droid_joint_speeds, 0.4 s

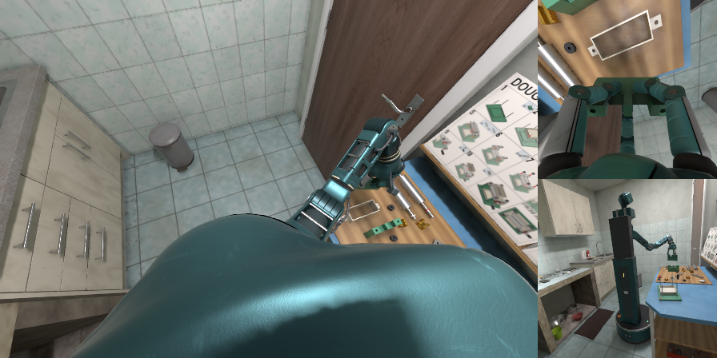R joints 59 39 77 -42 -105 -113, 277 -469 148, 0 -1 -100, 78 62 -1, 25, tips 0 -19 151, 17 10 151, -21 12 152. Torso joints 725. Base. Camera 91 -23 781, 45 -16 -88, -34 -94 0

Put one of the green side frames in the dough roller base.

[0.00, 0.04, 0.07, -0.02, -0.08, -0.07, 0.93, 0.000, 0.000, 0.000, 0.000, 0.002, 0.000, 0.000, -0.002, -0.002, 0.000, 0.000, 0.000, 0.000]
